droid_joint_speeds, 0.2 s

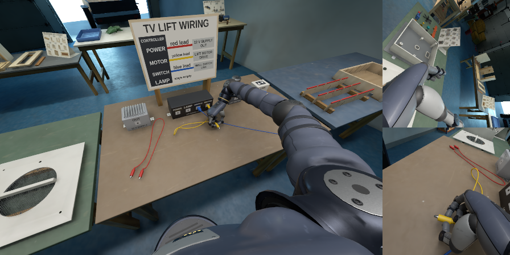R joints 66 45 -75 52 117 -95 -82, 512 -335 18, -36 -1 -93, -3 100 0, 1, tips 17 34 106, 18 57 108, 6 44 68, -10 40 61, -21 40 55. L joints 30 105 3 133 -127 90 0, 452 470 479, 99 10 -11, 13 -91 40, 96, tips 15 12 123, 21 -106 124, 4 -106 125, -13 -107 122, -28 -104 102. Torso joints 696. Base. Head -22 49. Camera 122 -29 564, 60 -24 -76, -37 -93 0

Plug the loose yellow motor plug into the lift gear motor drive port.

[0.14, 0.28, -0.18, 0.25, 0.27, 0.26, 0.35, 1.00, 0.000, 0.000, 0.000, 0.000, 0.012, 0.001, 0.000, 0.000, -0.010, 0.000, 0.000, -0.006, -0.002, -0.001, -0.008, -0.03, 0.02, 0.04, -0.01, 0.02, -0.01, 0.00, 0.00, 0.000, 0.000, 0.000, 0.000, 0.000, 0.000, 0.000, 0.000, 0.000, 0.000, 0.000, 0.000, 0.000, 0.000, 0.000, -0.007, 0.000, 0.000, 0.00, 0.00, 0.00]
